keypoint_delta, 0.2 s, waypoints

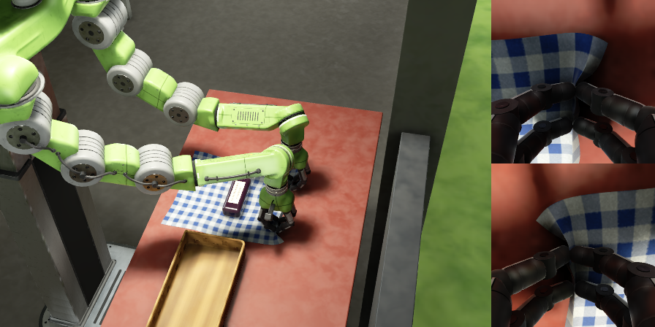R 25 1449 1167, 0 100 0, -96 0 27, 0, tips 18 -8 143, 18 5 141, -18 8 143, -18 -7 142. L 72 1448 1322, 0 100 0, 96 0 -27, 0, tips 18 9 143, 18 -6 142, -18 -8 143, -18 8 143. Base. Camera 2241, -3 72 70, 100 4 0

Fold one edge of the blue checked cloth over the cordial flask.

R497500501501499499501499499t500519490i500475485m500471483r500528483 L497502501499500498499500499t500481489i500526484m500528483r500472483 B500500500
